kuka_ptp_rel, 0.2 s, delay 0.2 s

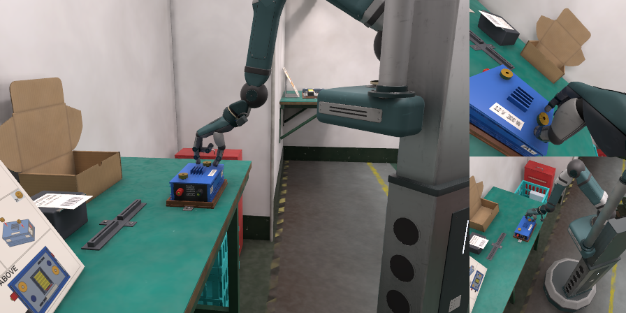R joints -46 44 126 -34 1, 395 366 82, 7 9 -99, 70 70 11, 21, tips 15 22 124, 15 74 127, 6 43 74. Torso joints 719. Base. Camera -556 841 376, 83 -50 -26, -52 -86 -1

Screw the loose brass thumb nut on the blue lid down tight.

PTP_REL {A1 -0.88, A2 0.03, A3 -0.14, A4 0.08, A5 -11.92}
GRIP(20.3)
SET_thumb({thumb_x -0.1, thumb_y 1.5, thumb_z 1.0})
